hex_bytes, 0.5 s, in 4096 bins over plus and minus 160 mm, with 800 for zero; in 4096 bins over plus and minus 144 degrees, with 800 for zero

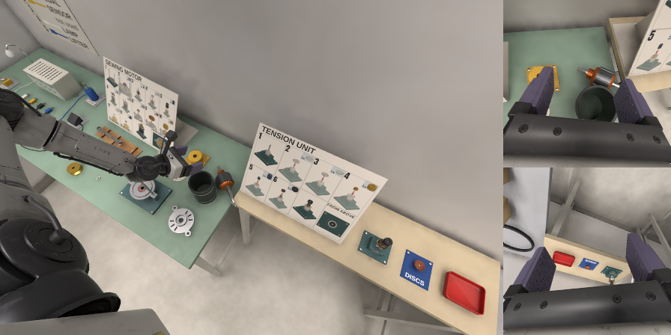R 479 623 -311, 12 98 13, -99 13 -2, 94. L -210 695 418, 60 58 55, 68 1 -74, 80. Base. Head 45 61. Camera 1731, 0 88 48, 100 0 0

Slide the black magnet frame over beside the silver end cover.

8008008008008008000007D8811A136F074A8FA267800800800800800
